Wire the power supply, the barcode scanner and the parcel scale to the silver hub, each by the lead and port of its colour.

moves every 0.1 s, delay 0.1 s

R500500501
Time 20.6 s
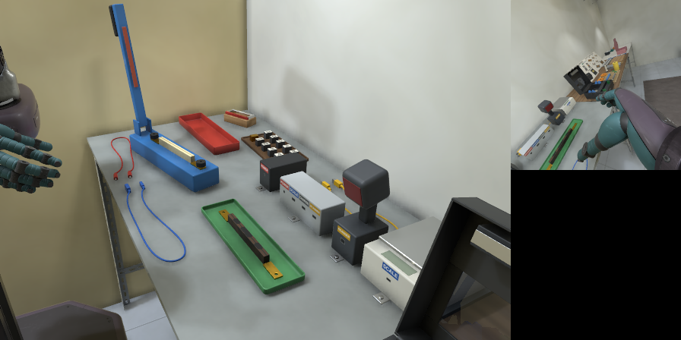C526 R419568408579547540550489414096t515488623i521606624m504606625r487607622l472604602e367469442

Rm500498500
Ri498500500m500481499r500489501l500498501
Ri496500500m500456485r500458494l502476507
Ri495500500m502445462r502437467l506446496
Rm502458456r503449447l507439468
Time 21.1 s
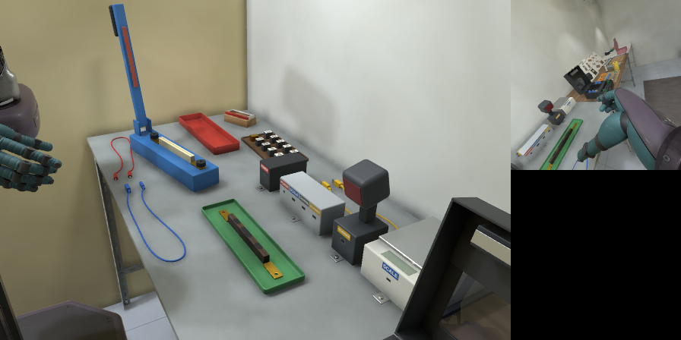C526 R419568408579547540550489414081t515488623i517606624m504562610r488563614l474578609e367469442

Ri498500500m502482468r502476456l505461455
Rr501496479l501489465
Rm500499494l500501483
Rt500501500i500499500m500500496r500501495
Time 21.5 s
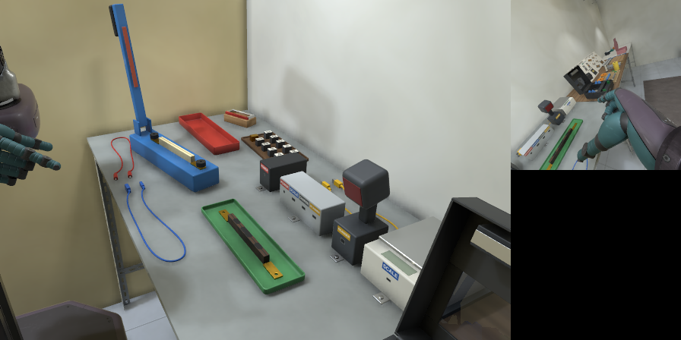C526 R419568408579547540550489414072t515488623i516605624m506544577r490539570l478539563e367469442

R502500503499499501500t500511501i500489501l501500497
R504500508498497503500t500514501i500488501
R509501517497493507500t500514499i499485495
R515502527496489511500t500511493i500486488
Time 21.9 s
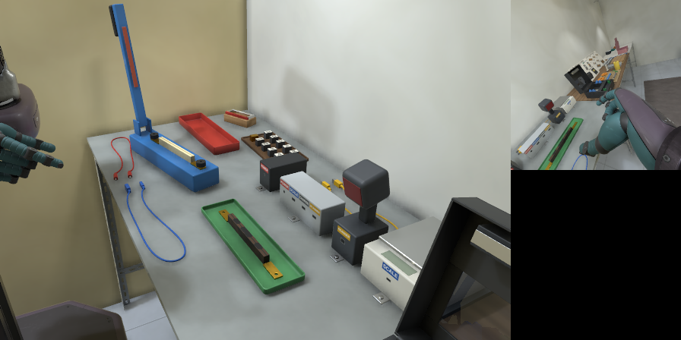C526 R420569410576550541553489416051t515501624i515591624m506544575r490540566l479539560e367468444

R522503538494485516500t500513485i500486483
R527505547492482520500t500511485i501490488
R531505553491480522500t501511489i501490494
R532506555490478523500t501510495i501490499
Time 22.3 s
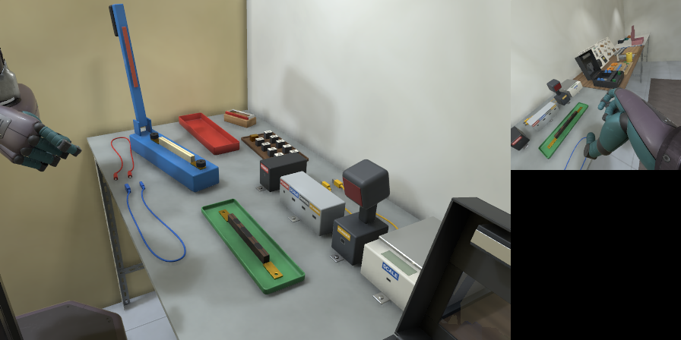C526 R428571426552570550572497430026t516518608i516573608m506544575r490540566l479539560e367463457

R533506556490478524500t501508498i501495500
R533506556490478524500t501508499i501495500
R531506553490479522500t500500499i501497498m500500499l500500499
R528505547491482519500t501507497i502489495m500500497r500500497l500500498
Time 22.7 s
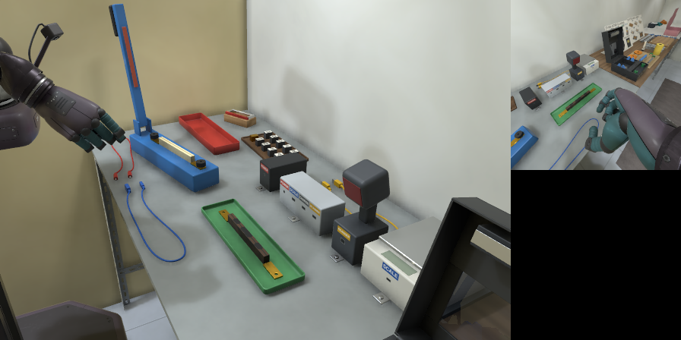C526 R437574443522583551585510448015t517526606i518567608m506544574r490540566l479539560e366460469

R522504537493485515500t500501500i500498500m501500500r500499500l500500499
R516503527495489511500t500502501m500500501r500500501l500500501
R509502517497493507500t500501500i500500501m500500501r500500501l500500501
R504501508499497504500t501510496i502490495m500500498r500501498l500500498
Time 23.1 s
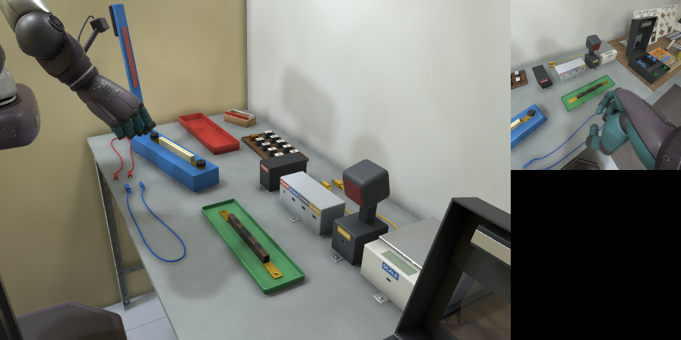C526 R442575454501589546589520460010t517529606i518563607m506544574r490540566l478539560e368460472

R501500503t501500500i499501500m500500501r500501500l501500500
Rt500498502i499505502m500500501r500500501l500500501
R499500500
hold
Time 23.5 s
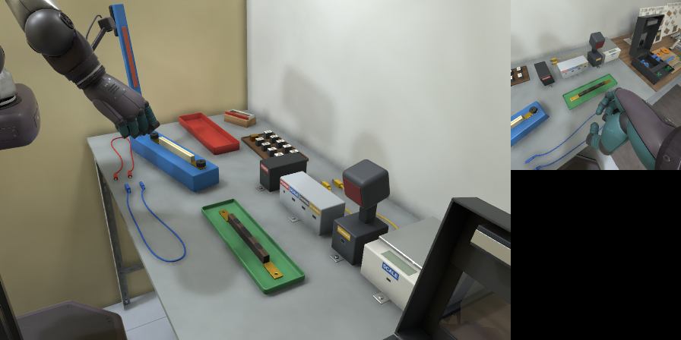C526 R443575454500589546589521460011t517529606i518565607m506544574r490540566l478539560e368460473

Rt500499500
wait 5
R499499500 B499498500
B498496500
B497495500
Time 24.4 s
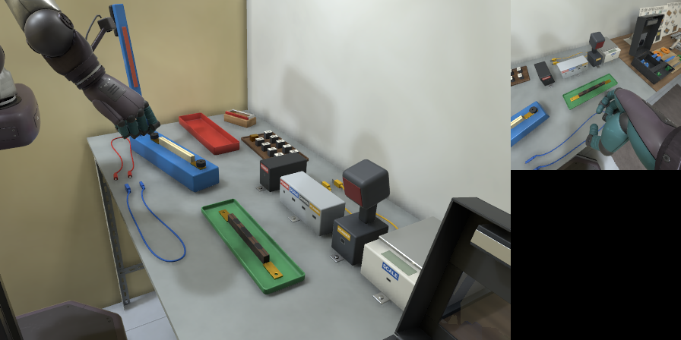C526 R443575454500589546589521460012t517528606i518566608m506544574r490540566l478539560e368460472

R499500499 B496494500
B495493500
B495492500
B495492500
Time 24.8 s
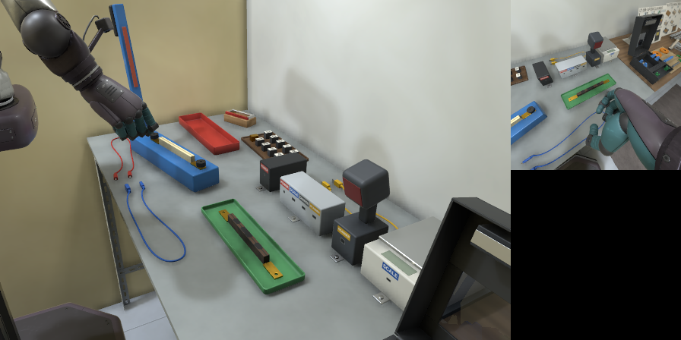C526 R442575451500589546589521460012t517528606i518566608m506544574r490540566l478539560e368460468

B495492500
B494491500
B494491500
B494491500
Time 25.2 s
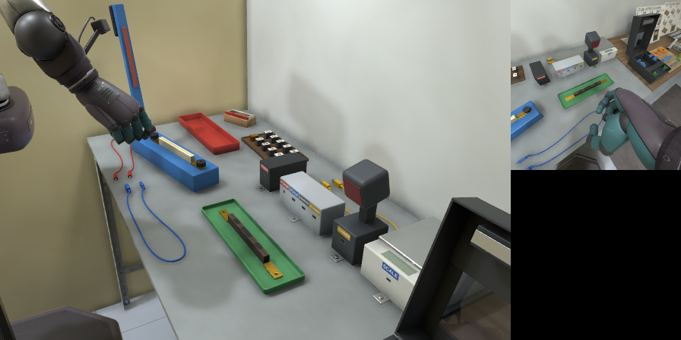C526 R441575446500589546589521460012t517528606i518566608m506544574r490540566l478539560e367460464

B495491500
B495492500
B495493500
B496494500
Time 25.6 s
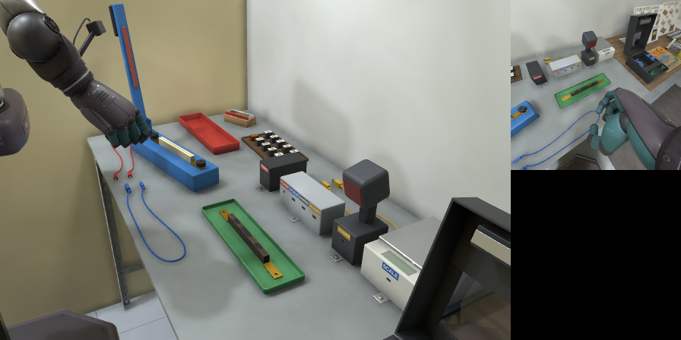C526 R441575442500589546589521460012t517528606i518566608m506544574r490540566l478539560e367460460

B496494500
B497495500
B498496500
hold
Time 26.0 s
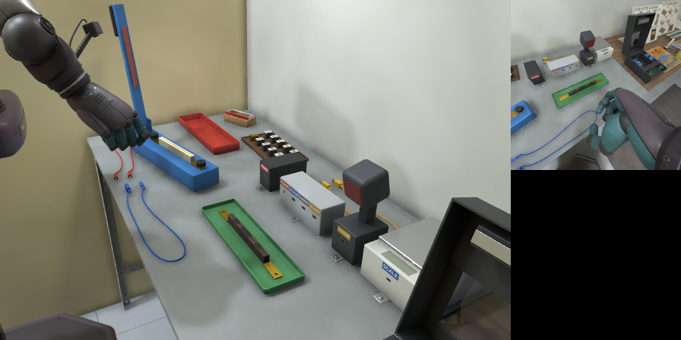C526 R441575439500589546589521460012t517528606i518566608m506544574r490540566l478539560e367460458

hold
hold
hold
hold
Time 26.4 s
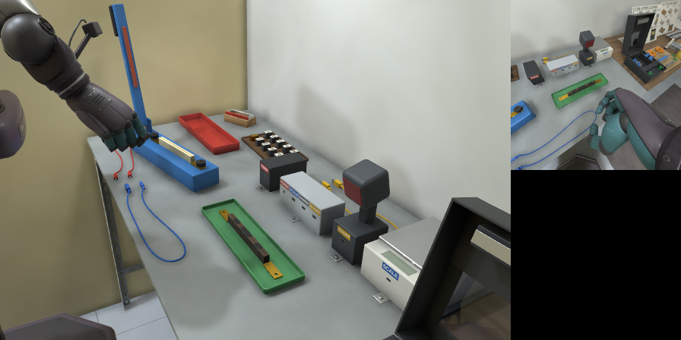C526 R441575439500589546589521460012t517528606i518566608m506544574r490540566l478539560e367460458

hold
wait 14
R497502505498498501500
R495505512496496503500
R491510524493493506500
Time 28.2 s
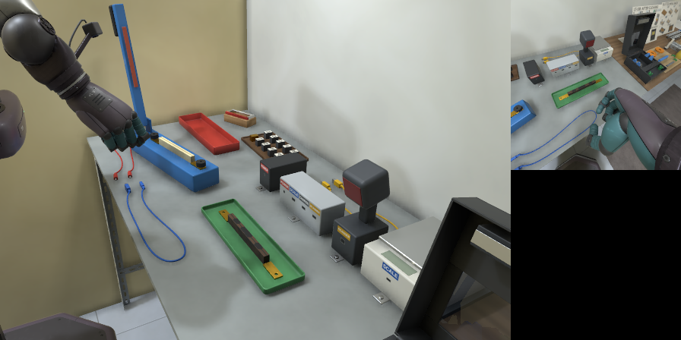C526 R440576440498589545590521461012t517528606i518566608m506544574r490540566l478539560e366459458

R487515535490490509500
R483521547488487510500
R482526554486484510500
R482532558486482507500
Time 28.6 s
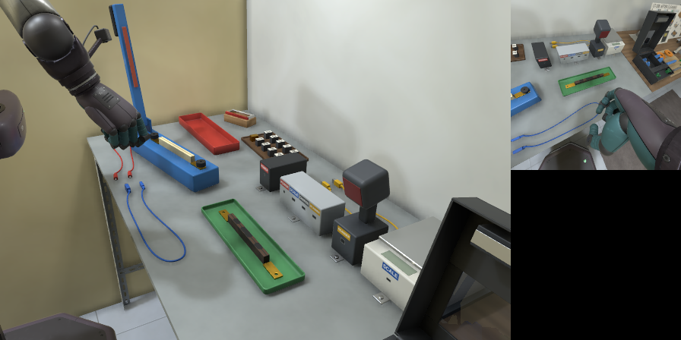C526 R434584456481594530592527472012t517528606i518566608m506544574r490540566l478539560e366459463

R483536559487481503500
R485539557490481499500
R486541553493481496500
R486541546497482494500
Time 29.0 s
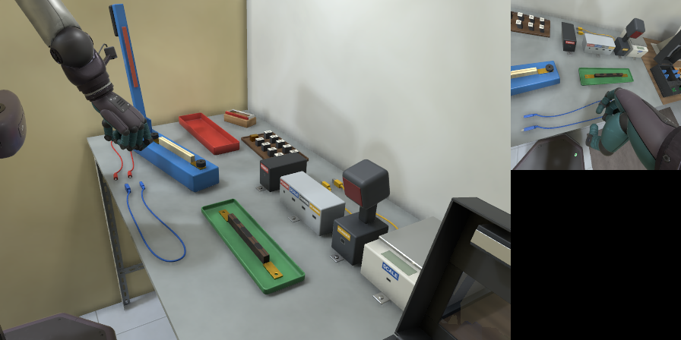C526 R429595472477596515596525487012t517528606i518566608m506544574r490540566l478539560e374461465

R486540541501481493500e552528444
R487539537505480492500e557540432
R487540536509477492500
R486542534512476492500
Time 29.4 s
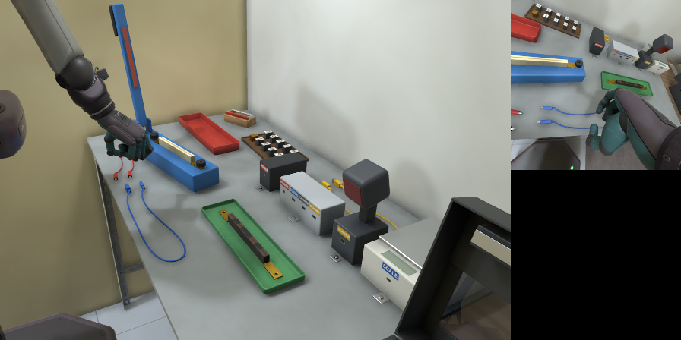C526 R425609485481597512598518511012t517528606i518566608m506544574r490540566l478539560e393472446

R485543532514475492500
R485541528514476493500
R487538525513478493500
R489531519510482495500
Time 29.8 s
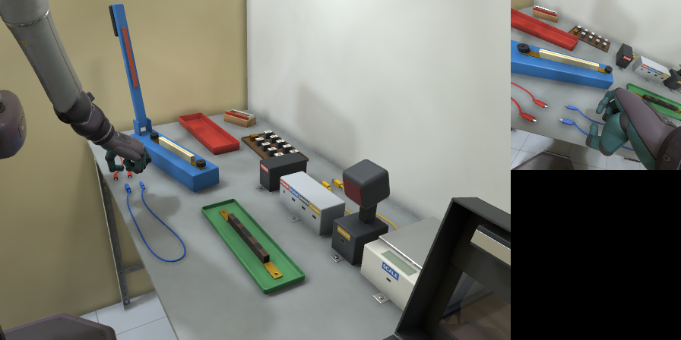C526 R421623495484596522592506539012t517528606i518566608m506544574r490540566l478539560e408498423

R491523514507487496500
R494514508504492498500
R496507504
hold
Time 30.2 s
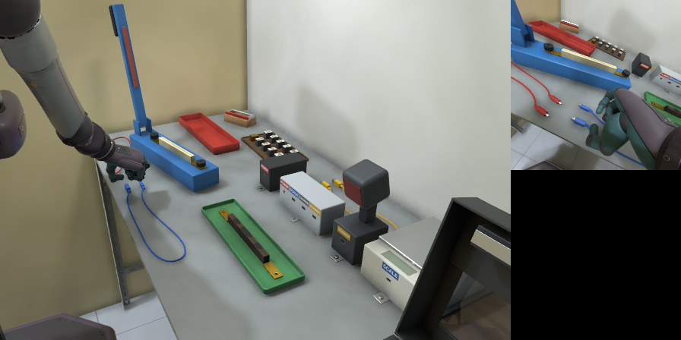C526 R418629499484595526586500550012t517528606i518566608m506544574r490540566l478539560e411511416

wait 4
Rm499495502
Rm499500507
Rm499504511
Rm500505511
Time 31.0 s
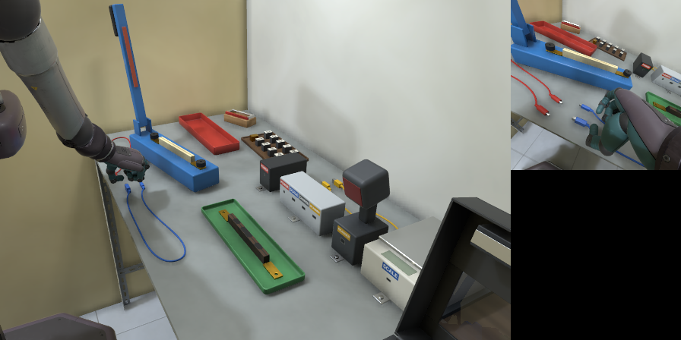C526 R418629499484595526586500550012t517528606i518566608m505543581r490540566l478539560e411512416

Rm500506511
Rm500507511
Rm499508511
Rm500509510
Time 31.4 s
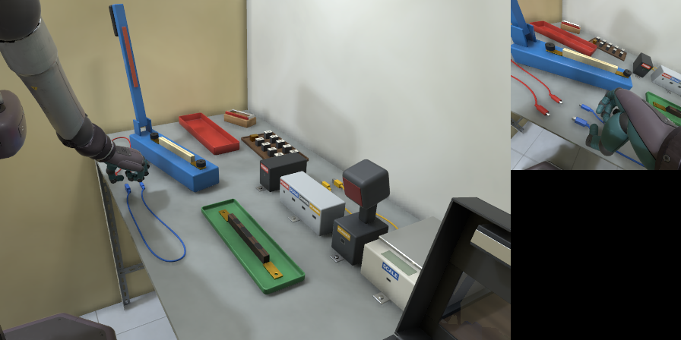C526 R418629499484595526586500550015t517528606i519567608m505549594r490540566l478539560e411512416

Ri498498500m500510510
Rm500507508
Rm500505507
Rm500504506
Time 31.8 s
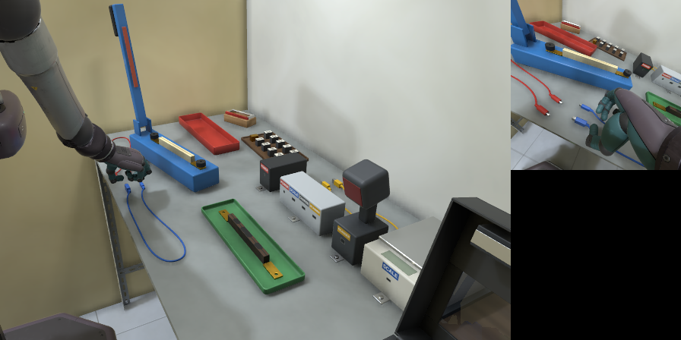C526 R418629499484595526586500550020t517528606i518567608m505558605r490540566l478539560e411512416

Rm500504506
Rm500504506
R496500504m500504505
R490502510m500504505
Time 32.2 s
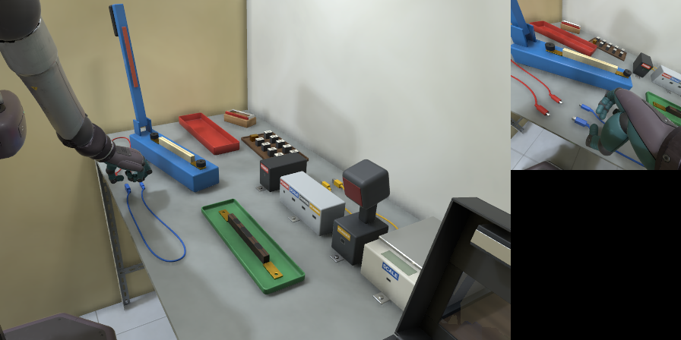C526 R418629499484595526586500550021t517528606i518566608m504562612r490540566l478539560e411512416

R484506517m500504505
R482510520501501499500m500504505e521525511
R485514517m500504505e519531508
R491517511m500504504e515530504
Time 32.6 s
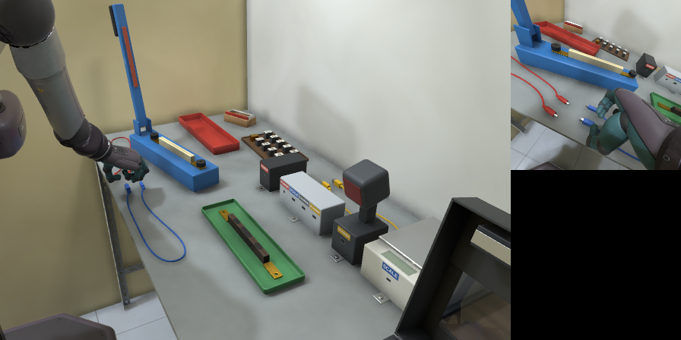C526 R414632504485595527587500550024t517528606i518566608m504567618r490540566l478539560e417518420

R500516507500500500500m500504504e511521505
R509511507m500505504e508510507
R515505509
R518501511m501505503
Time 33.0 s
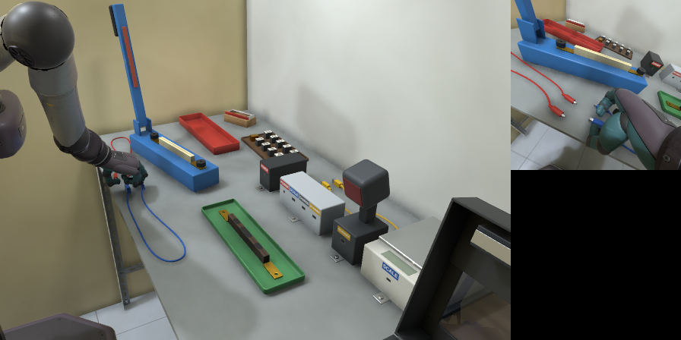C526 R414636507485595527587499550025t517528606i518565608m504570623r490540566l478539560e420523422

R517497509m501508504
R513490506m502510504
R506484497m502511503
R499480483m501502500
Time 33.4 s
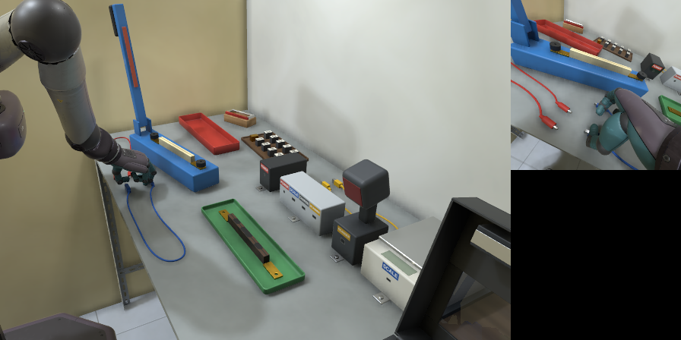C526 R420634510485595527587500550030t517528606i518566608m504579627r490540566l478539560e421519425

R495481473m500497499
R493485469m500494498
R494490475
R496495485
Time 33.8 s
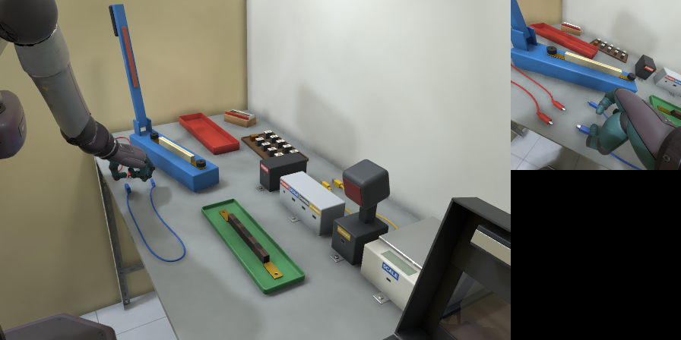C526 R418629501485595527587500550028t517528606i518565608m504575626r490540566l478539560e412512416

hold
Rm500499500
hold
hold
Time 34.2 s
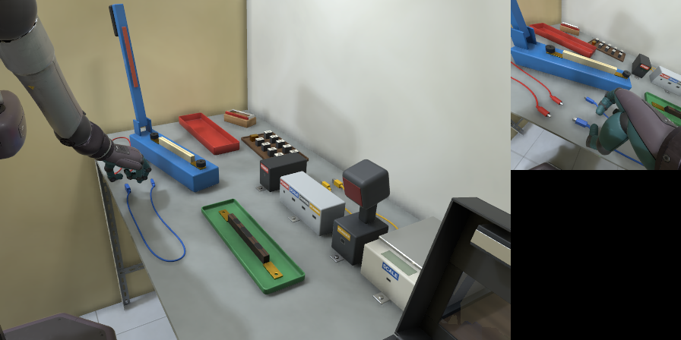C526 R418628499485595527587500550027t517528606i518565608m504574626r490540566l478539560e410511415

Rm500489501
Rm501482493
Rm501482493
Rm501483491
Rm501484490
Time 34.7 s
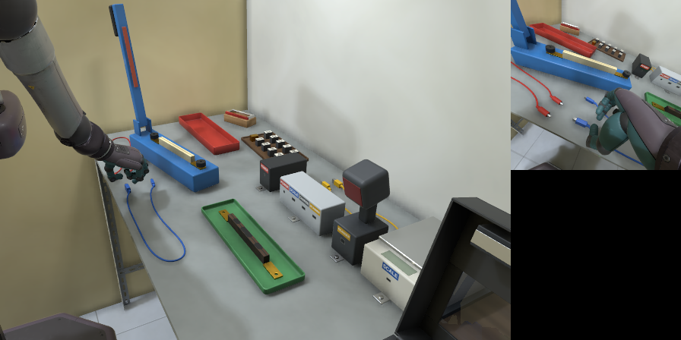C526 R418628499485595527587500550018t517528606i518564608m504557620r490540566l478539560e410511415

Rm501485489
Rm501486488
Rm501488487
Rm500492489
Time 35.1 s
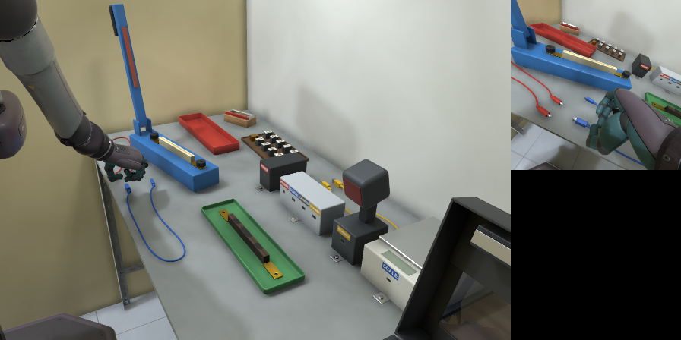C526 R418628499485595527587500550008t517528606i517565608m505536604r490540566l478539560e410511415

Rm500496491
Rm500499493
Rm500500494
Rm500500494
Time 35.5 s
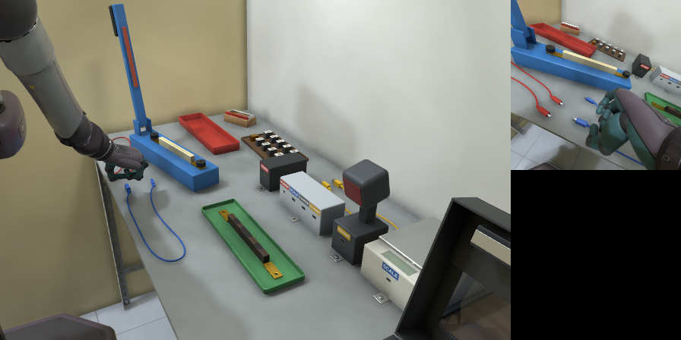C526 R418628499485595527587500550006t518528606i517565608m505532593r490540566l478539560e410511415

Rm500501494
R496503502
R491510506
R486517509m500500499
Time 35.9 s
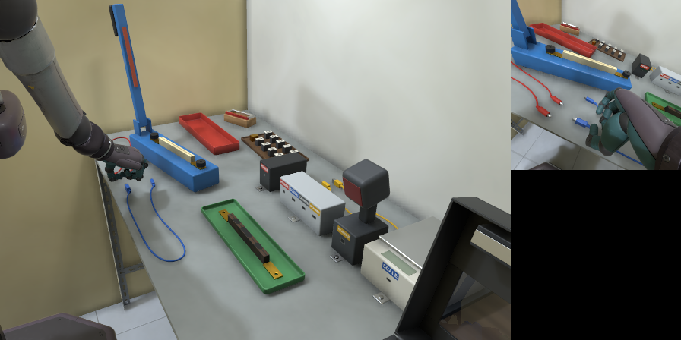C526 R418629500485595527587500550006t517528606i517565608m505533587r490540566l478539560e411513415

R483520511e519531505
R485520510e516533504
R490519506e512528502
R496515503e508519501
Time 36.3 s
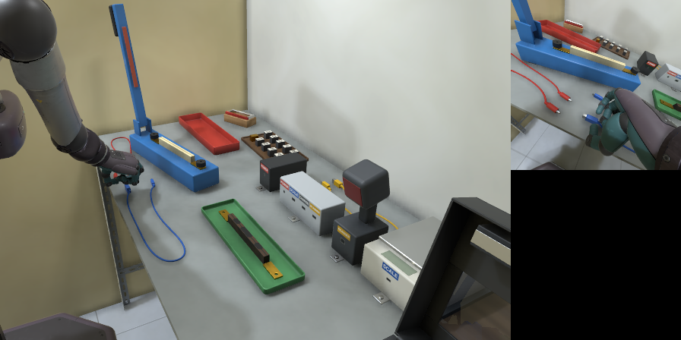C526 R413635503485595527587500550006t517528606i517565608m505533587r490540566l478539560e417523417

Re504510501
R500503501
R501501501
R503501502
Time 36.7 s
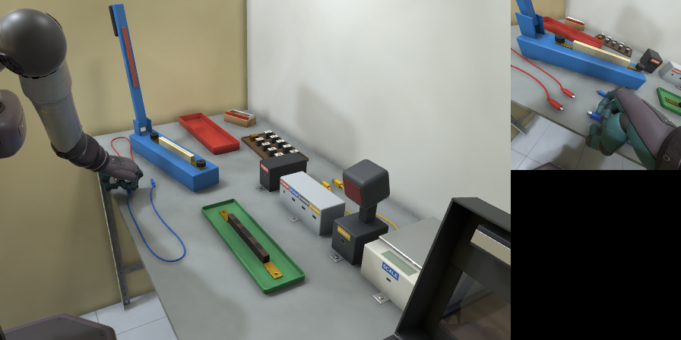C526 R412638504485595527587499550006t517528606i518564607m505533587r490540566l478539560e418525417

R505501503
R506502503
R505503503
R505504503
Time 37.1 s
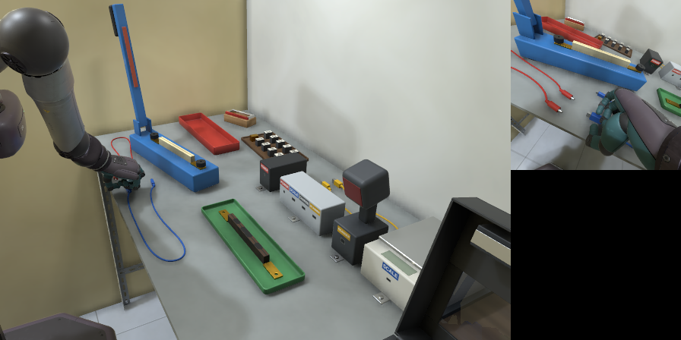C526 R414638505485595527587499550006t517528606i518564606m505533587r490540566l478539560e418525418

R504504503
R504505502
R503504502
R503504502
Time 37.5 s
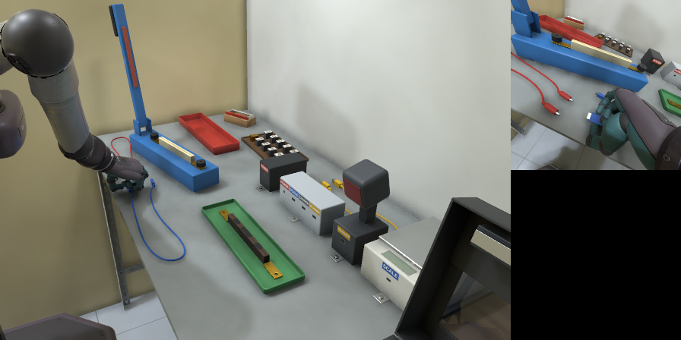C526 R416640506485595527587500550006t517528606i517565608m505533587r490540566l478539560e420526419

R502504502
R502504502
R501504501
R501503501
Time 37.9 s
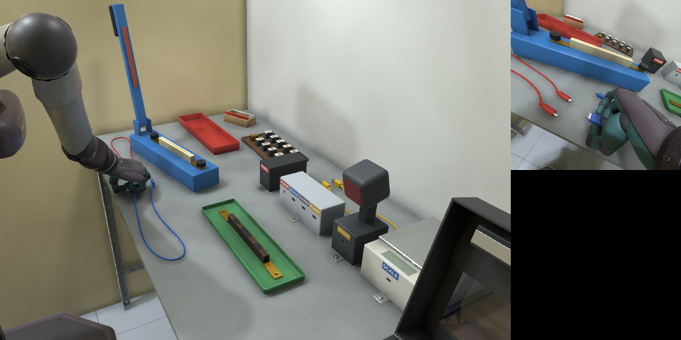C526 R417641506485595527587500550006t517528606i517565608m505533586r490540566l478539560e420528420

Rm501501502
R500502500m501502504
Rm500503507
Rm499504509
Rm499505510
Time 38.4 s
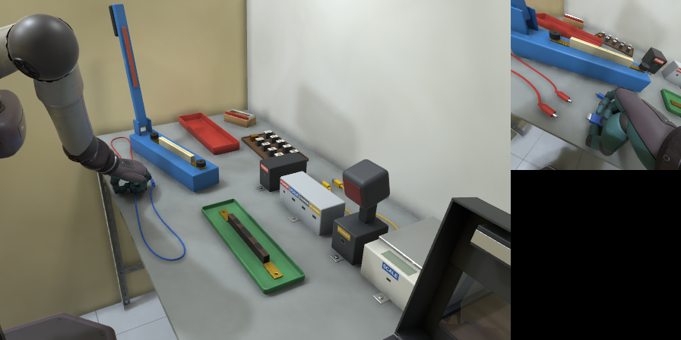C526 R417641506485595527587500550006t517528606i517565608m506532586r490540566l478539560e421528420

Rt500505500i501495500m500508497
R500503500m500512488
R500504500i501495500
Rt500501500i500499500m500505494
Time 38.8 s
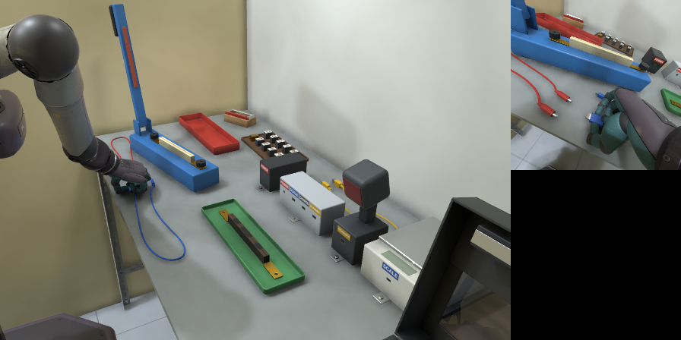C526 R417642506485595527587500550006t518532606i518562608m506543575r490540566l478539560e421528420

Rt501507496i502491495m500501498r500500498l501500498
Rt502517491i503482489m500500497r500500497
Rt503524485i505476483l501500497
R499499500m500500497r500500497l501500497
R499496500i504476483m500500497r500500497
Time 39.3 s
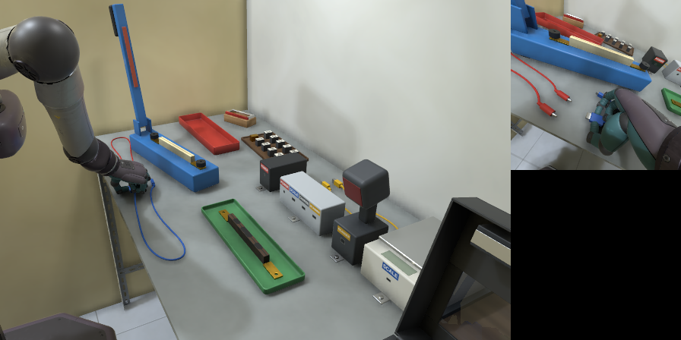C526 R417642506485595527587500550005t518533606i519561608m506544571r490540563l479539557e421528420

R499491500t503524485m500500497r500500497l501500498
R499485500m500500497r500500497l500500498e496484500
R499478500500499500500e493476500
R499472500t502524484m500500497r500501497l500500498e491468503
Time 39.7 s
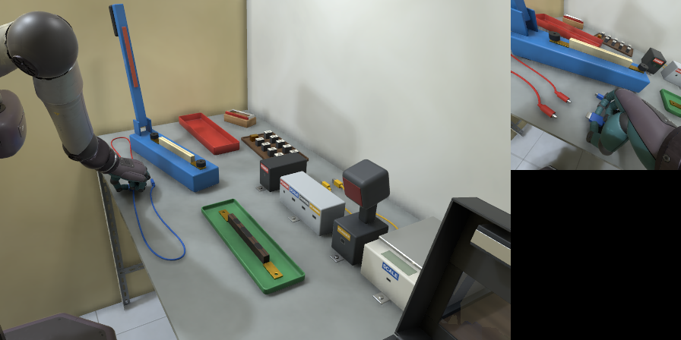C526 R417639506485595527587500550005t519533607i518561608m506544568r490540560l479539554e419524420

R499470500e489465503
R499472500m500500497r500501498l500501498e489467503
R499478500e490475502
R499484500m500501498r499501499e493482502
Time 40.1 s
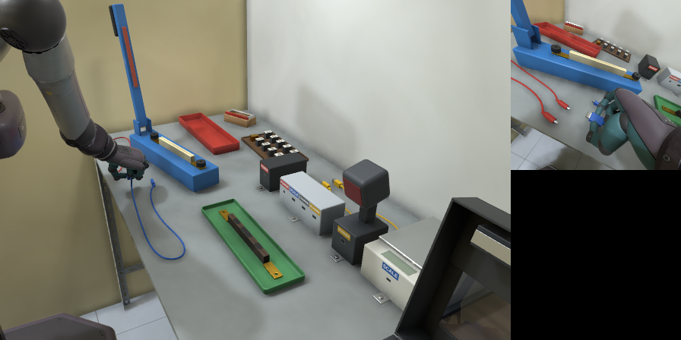C526 R417629506485595527586500550005t519533607i518561608m506544564r490541557l479540552e416513421

R499491500e496491501
Rm500501499r500501499l500501499e498496500
hold
hold
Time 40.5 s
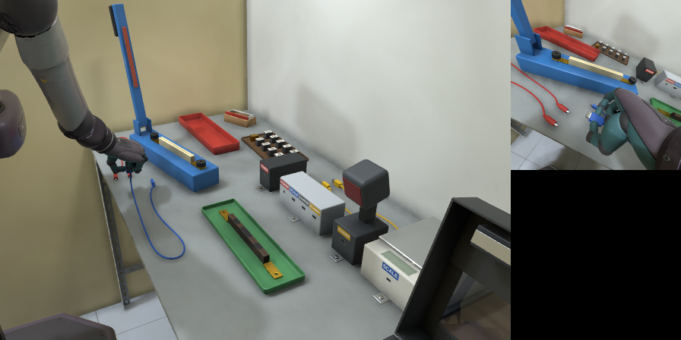C526 R417627506484595527586500550005t519533607i518561608m506545563r490542556l478541551e415511421

R503494498500502500500r499501499
R508488496500505500500
R515477493500509500500
R522468489500512500500
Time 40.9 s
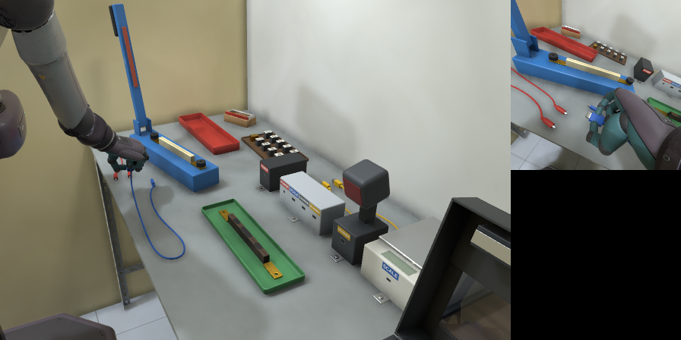C526 R420624505485595528589500546005t519533607i518561608m506545563r489543556l478541551e413506422

R529457486501516500500
R535449483501518500500
R538444482501520500500
R539442481501521500500
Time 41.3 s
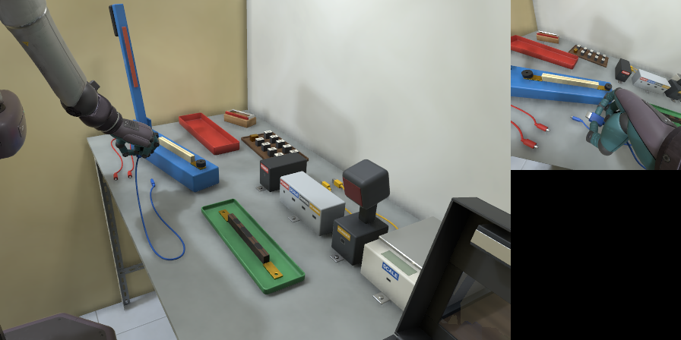C526 R431608500491595531596500528005t519533607i518561608m506545563r489543556l478541551e400487426

R540444481501522500500
R543449480501523500500
R546458479501525500500
R551467477501527500500
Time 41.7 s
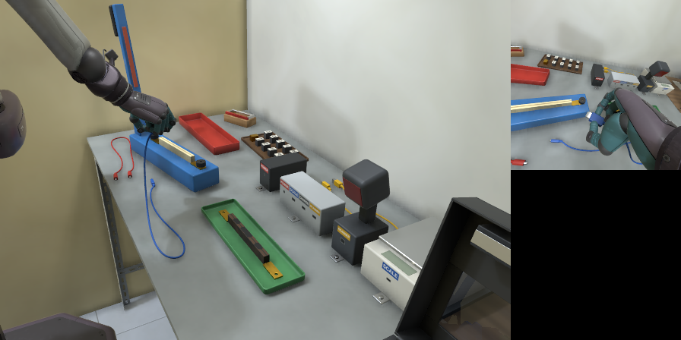C526 R445591494499594533600500502005t519533607i518561608m506545563r489543556l478541551e384470439

R556478474501529499500e498485545
R560487472501531499500e512495543
R561496471501532499500
R561501471501533499500
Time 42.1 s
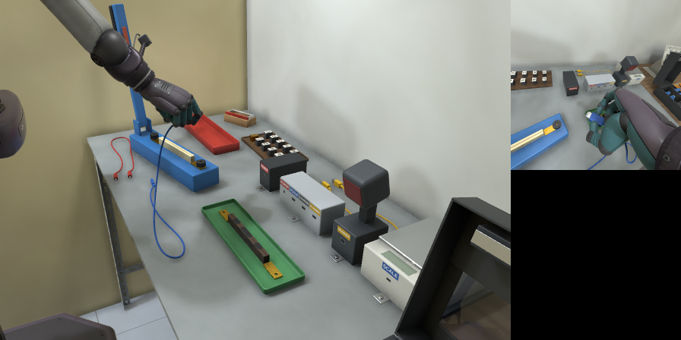C526 R465586485511594533595500468005t519533607i518561608m506545563r489543556l478541551e386467453

R559505473501532499500
R556509474500531499500
R553512475500529499500
R550515476500528499500
